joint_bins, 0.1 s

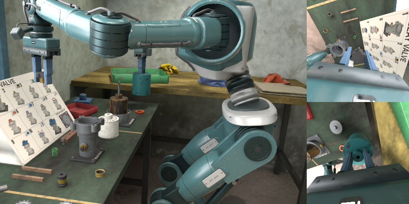R joints 85 81 -86 120 -91 89 -134, 361 -361 822, -1 0 -100, -13 -99 0, 31. L joints 85 47 -73 83 85 -102 100, 527 287 882, 0 0 -100, 90 -44 0, 37. Torso joints 264. Base. Camera 77 1071 1057, 14 -95 -26, -99 -16 5

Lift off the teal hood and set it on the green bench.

123 128 125 127 123 121 128 0 128 128 128 128 128 128 128 75 128 128 128 128
